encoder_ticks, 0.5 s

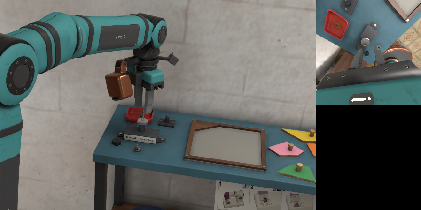R joints 40 1 101 0 77 -160, 528 -388 113, 0 0 -100, -87 -50 0, 32. Camera -778 -137 787, 87 -20 -45, -18 -98 7
2500,2062,3199,2048,2927,231,32

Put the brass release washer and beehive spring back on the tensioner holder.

2525,2020,3327,2048,2843,206,32
